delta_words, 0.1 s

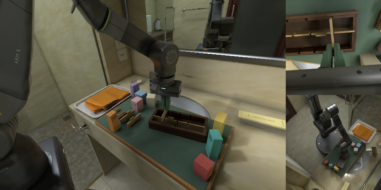R 63 355 474, 2 100 5, -91 -1 42, 3. Camera 463, -5 52 85, 100 10 0

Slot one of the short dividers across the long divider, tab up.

R right 1 down 4 cw 1 close 3
